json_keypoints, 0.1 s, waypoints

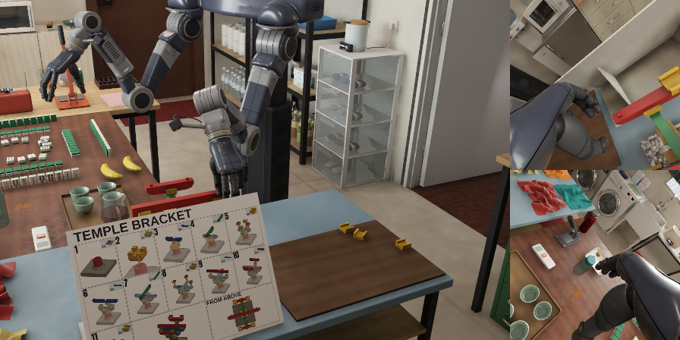R 520 -281 319, 0 0 -100, 100 0 0, 96, tips 15 -12 123, 21 106 124, 4 106 125, -13 107 122, -28 104 102. L 521 429 216, 0 0 -100, -35 -94 0, 39, tips 14 -20 124, 24 -74 126, 7 -74 126, -10 -40 66, -22 -39 59. Base. Camera 1340 1281 837, -67 -61 -42, -68 73 1
{"right": {"points": [520.7, -280.9, 438.7, 462.4, -280.8, 318.8, 578.4, -280.8, 318.6], "thumb": [14.9, -12.0, 123.1], "index": [21.1, 105.6, 124.2], "middle": [3.9, 106.2, 125.3], "ring": [-12.5, 106.7, 121.6], "little": [-28.2, 104.4, 102.2]}, "left": {"points": [520.6, 429.7, 336.3, 510.4, 401.7, 216.4, 531.0, 456.8, 216.2], "thumb": [14.5, -19.9, 124.4], "index": [23.8, -73.9, 125.8], "middle": [6.6, -73.7, 125.8], "ring": [-9.8, -40.1, 65.9], "little": [-21.7, -39.2, 59.3]}, "base": [0.0, 0.0, 0.000]}

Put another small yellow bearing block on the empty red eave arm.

{"right": {"points": [520.8, -280.5, 438.6, 462.7, -280.4, 318.7, 578.7, -280.4, 318.6]}, "left": {"points": [475.5, 451.2, 321.8, 464.9, 422.6, 202.0, 485.5, 477.8, 201.5], "thumb": [14.5, -20.0, 124.4], "index": [23.8, -74.8, 125.8], "middle": [6.6, -73.6, 125.8], "ring": [-9.8, -41.0, 65.0], "little": [-21.5, -39.2, 59.3]}, "base": [0.5, 0.0, 0.001]}
